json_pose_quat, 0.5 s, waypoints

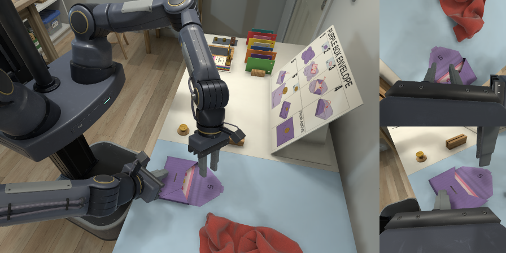R 496 -97 32, 20 76 -62, 97 -25 0, 0. L 617 -46 66, 17 -31 -93, -44 -87 21, 32. Base. Camera 715 -389 650, -28 60 -75, 90 43 1
{"right": {"position": [0.496, -0.097, 0.032], "rotation": [0.265, -0.712, -0.551, -0.344], "gripper": 0.000}, "left": {"position": [0.617, -0.046, 0.066], "rotation": [0.137, 0.961, -0.211, 0.117], "gripper": 0.032}, "base": [0.000, 0.000, 0.000]}

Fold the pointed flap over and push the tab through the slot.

{"right": {"position": [0.497, -0.097, 0.027], "rotation": [0.327, -0.598, -0.672, -0.290]}, "left": {"position": [0.632, -0.040, 0.058], "rotation": [0.195, 0.894, -0.359, 0.184]}}
